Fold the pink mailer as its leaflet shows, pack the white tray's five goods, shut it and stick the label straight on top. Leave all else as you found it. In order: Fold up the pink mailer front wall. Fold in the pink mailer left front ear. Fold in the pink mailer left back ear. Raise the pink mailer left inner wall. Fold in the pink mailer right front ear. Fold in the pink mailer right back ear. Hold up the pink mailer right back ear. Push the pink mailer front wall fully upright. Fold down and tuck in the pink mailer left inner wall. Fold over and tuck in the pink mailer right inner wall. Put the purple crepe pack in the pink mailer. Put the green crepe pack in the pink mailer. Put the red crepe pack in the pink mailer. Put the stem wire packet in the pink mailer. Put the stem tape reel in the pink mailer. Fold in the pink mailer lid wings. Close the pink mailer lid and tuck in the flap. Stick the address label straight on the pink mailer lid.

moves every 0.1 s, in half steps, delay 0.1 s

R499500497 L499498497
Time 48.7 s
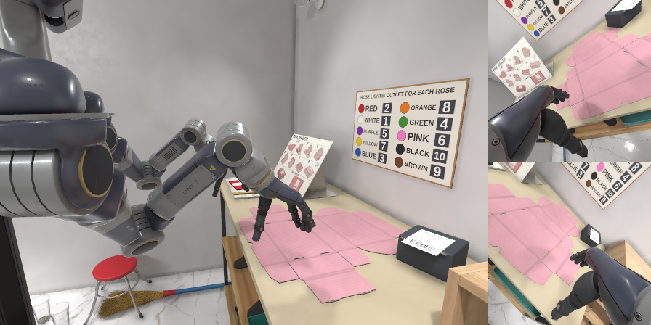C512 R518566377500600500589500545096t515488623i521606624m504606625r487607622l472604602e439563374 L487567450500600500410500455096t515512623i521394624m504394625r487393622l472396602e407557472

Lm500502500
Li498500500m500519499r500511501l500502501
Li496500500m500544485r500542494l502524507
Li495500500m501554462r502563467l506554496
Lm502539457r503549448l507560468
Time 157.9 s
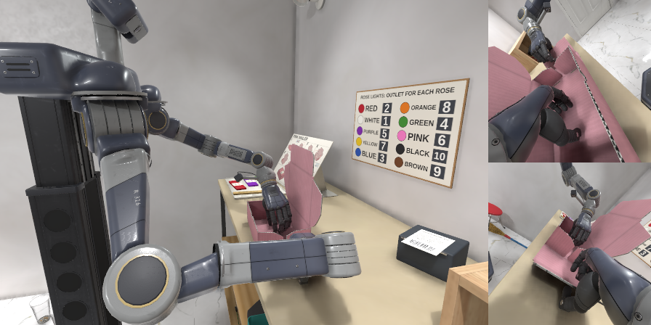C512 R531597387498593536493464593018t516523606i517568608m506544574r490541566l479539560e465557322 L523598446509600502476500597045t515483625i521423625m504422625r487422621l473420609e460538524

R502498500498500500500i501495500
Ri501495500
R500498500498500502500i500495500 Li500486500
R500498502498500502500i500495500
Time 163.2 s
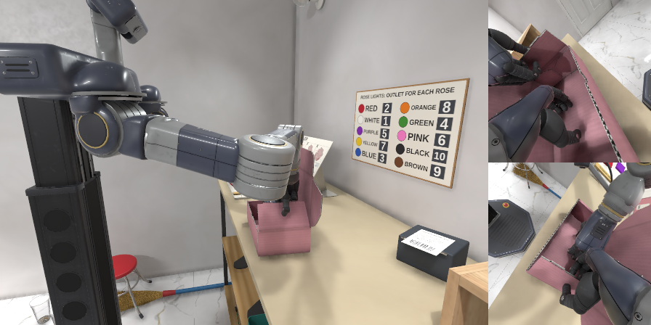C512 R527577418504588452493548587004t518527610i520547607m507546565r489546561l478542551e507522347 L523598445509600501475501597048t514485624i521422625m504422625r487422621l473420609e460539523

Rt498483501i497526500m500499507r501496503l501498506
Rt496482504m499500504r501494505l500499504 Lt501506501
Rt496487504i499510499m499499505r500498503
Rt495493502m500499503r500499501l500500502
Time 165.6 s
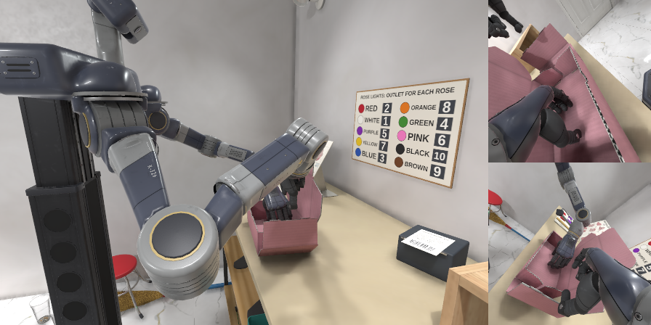C512 R528560405510598519491482598030t516516607i516578607m506544574r490540566l479539559e479542318 L523598445509600501476501597048t515485624i521422625m504422625r487422621l473420609e460539524

hold
Ri500501502m500500501
Rt501496507i500506509m500500510r500500503l500500501 Li500501500
Rt501487514i502516516m499512532r500499521l501497511 Lt502501500
Rt499478515i503519514m498541546r498522548l499507536
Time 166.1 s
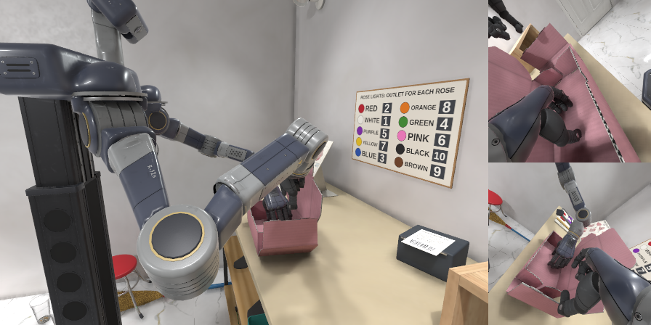C512 R528560405510598519491482598034t517514612i516583615m506543581r490540568l479539561e479542318 L523598445509600502475501597048t515485625i521422625m504422625r487422621l473420609e460538524

Rt497478508i505518506m499554537r497553551l495539546
Rt499485502i503510501m499546517r497564530l491565528 Lt502500500
Rt500493499i502505499m500526502r500539507l494552507
Ri501501500r501517498l499524495 Li500502501
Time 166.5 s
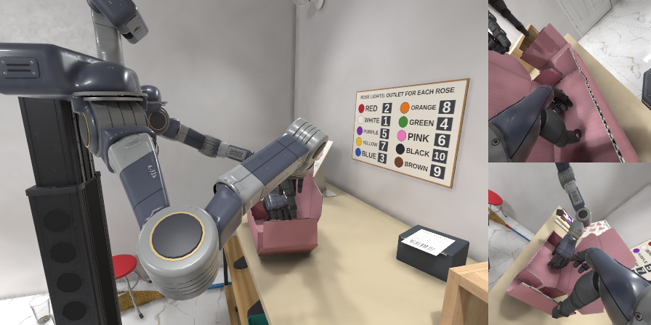C512 R527560405510598519491482598096t515489623i520605624m504599626r487596624l472588608e479542318 L523598445509600502476501597048t515485624i521421625m504422625r487422621l473420609e460538524

Rr501508498l501507497
Rm500502500r500506499l500505497 Lt502499500
hold
Rl500502499 Lt502499501
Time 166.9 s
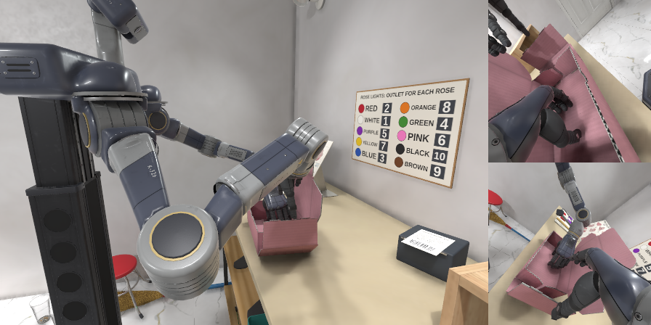C512 R527560405510598519491482598096t516488623i521606624m504606625r488607621l472602604e479542318 L523598445509600501476501597048t515485624i521422625m504422625r487422621l473420609e460539524

hold
R501502496502500498500t499512501i500490501m500493500r500493500l500493503 Li500503501
R499508484507498497500t499517501i500485501m500488500r500488500 Lt502499500
R498512469513496495500t500516501i500487500m500488500r500488500e460526488
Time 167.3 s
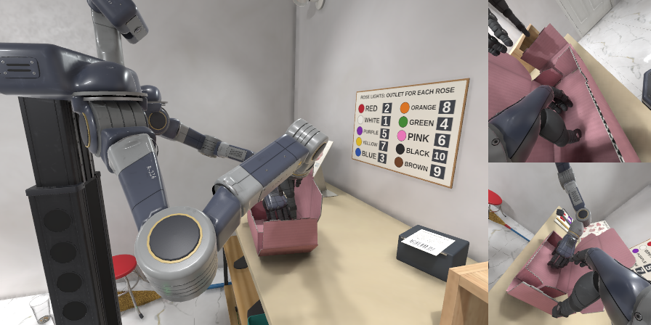C512 R528560404510598520491481598096t515491623i521602625m504605625r488605622l472601604e479543318 L523598445509600501476501597047t515485625i521422626m504422625r487422621l473420609e460539524

R497514455520494492500t500514500i500489500m500488500r500488500l500493503e443536489 Lt502498500
R496518446522492490500t500514500i500488500m500488500r500488500l500486502e436544495 Li500503500
R496522440525492489500t500513500i500488500m500488500r500488500l500483502e434548503
R496528438527492487500t500504500i500490500m500488500r500488500e437546508
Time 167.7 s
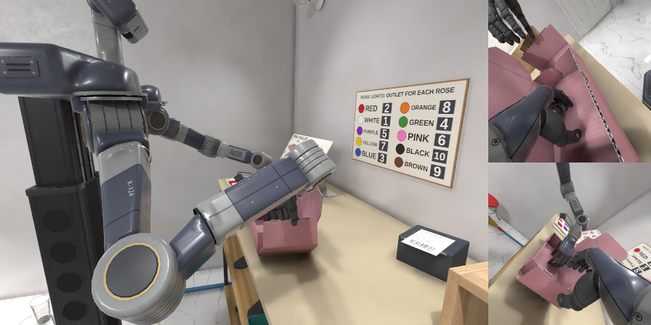C512 R527563396515593533485469594060t515511624i521584625m504588625r488588622l472588609e467551316 L523598445509600501476501597048t515485625i521422626m504422625r487422621l473420609e460539524

R498532438527492489500t500502500i500495500m500490500r500494500e447540512
R498536449522492490500t500502500i500497500m500495500r500495500e460530515 Lt502497500i500503500
R499542465516494493500m500497500r500496500
R500546482509496496500t500506499i500495499r500497500
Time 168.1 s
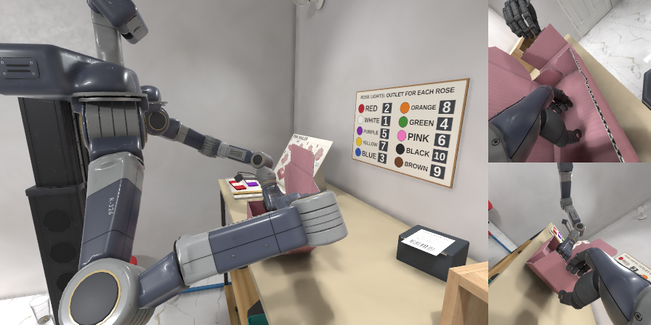C512 R526569383520583552477453585042t515518624i521575625m504575625r488578622l472577609e455559319 L523598445509600501476501597048t515485625i521422626m504422625r487422621l473420609e460539524

R500546492t500501500i500499500
R501540496500500500500i500501500
R500534498 Lt502496500i500504500
R501526506502498500500
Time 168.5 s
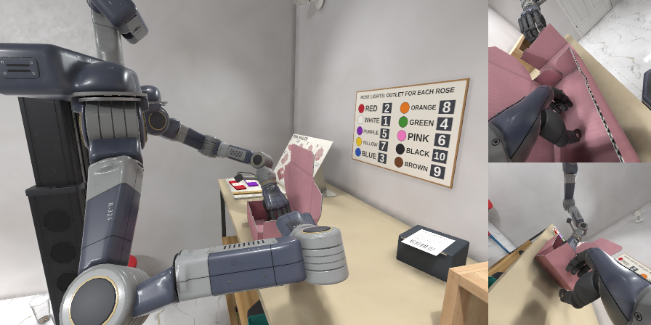C512 R526580380521580556475449582038t515520624i521573625m504574625r488575622l472577609e453563322 L523598445509600501476501597048t515485624i521422625m504422625r487422621l473420609e460539524

R500514522512496502500
R499506536522492502500e511510516
R499506545528490504500e514512521
R500508551532490504500e519514528
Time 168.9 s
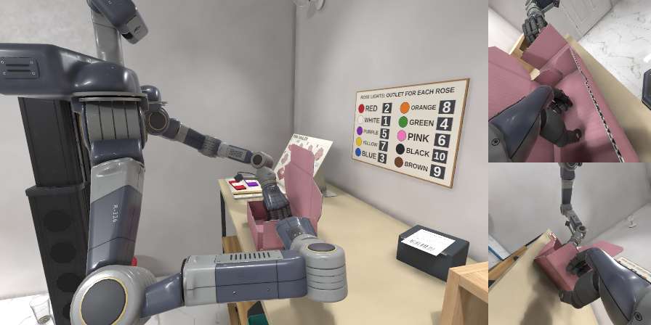C512 R526582386517573566472440575039t515520624i521574625m504574625r488575622l472577609e453565325 L523598445509600501476501597048t515485624i521421625m504422625r487422621l473420609e460539524

R501508555532490502500e520514533 Li500505500
R497508556526490501500e516514530
R491506557515494497500e503516527 Lt502495500
R487500556502500490500e487518522
